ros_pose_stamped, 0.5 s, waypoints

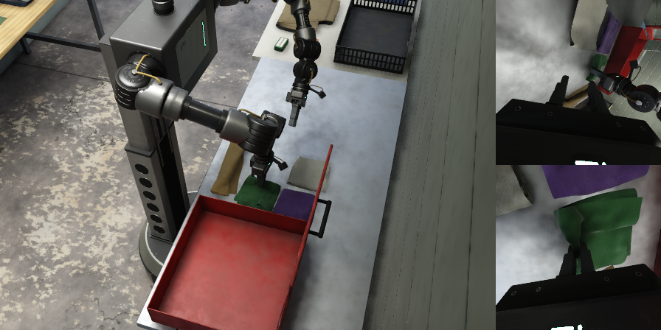R 386 -66 21, 0 -14 -99, -2 -99 14, 9. L 424 177 118, 3 -75 -66, 2 -66 75, 37. Base. Camera 798 -1168 1545, -25 59 -77, 93 36 -3
right_pose: {position: {x: 0.3856, y: -0.0656, z: 0.0210}, orientation: {x: 0.998, y: -0.008, z: -0.001, w: 0.070}}
right_gripper: {position: 0.0090}
left_pose: {position: {x: 0.4237, y: 0.1768, z: 0.1178}, orientation: {x: 0.912, y: 0.016, z: 0.007, w: 0.410}}
left_gripper: {position: 0.0371}
base: {forward: 0.0000, left: 0.0000, turn_left: 0.000}

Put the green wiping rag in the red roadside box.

right_pose: {position: {x: 0.3868, y: -0.0749, z: 0.0768}, orientation: {x: 0.998, y: 0.011, z: 0.002, w: 0.069}}
right_gripper: {position: 0.0014}
left_pose: {position: {x: 0.4236, y: 0.1766, z: 0.1179}, orientation: {x: 0.912, y: 0.016, z: 0.007, w: 0.410}}
base: {forward: -0.0001, left: 0.0000, turn_left: 0.000}
